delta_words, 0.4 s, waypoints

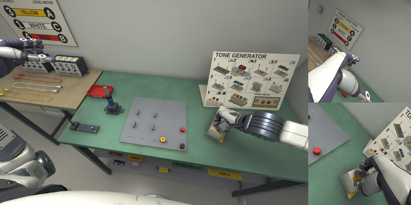R 294 519 291, 0 100 0, -5 0 100, 15, tips 13 32 123, 25 60 125, 5 63 124, -10 43 56, -22 42 50. L -334 198 373, 67 33 67, 69 6 -72, 96, tips 15 12 123, 21 -106 124, 4 -106 125, -13 -107 122, -28 -104 102. Base. Camera 1445, 0 76 65, 100 0 0

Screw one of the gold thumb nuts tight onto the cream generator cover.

R right 3 down 1 away 2 cw 11 close 15t515531486i496486494m500487494r500500500l500500500 L right 1 away 1 tipaway 0 B500500500
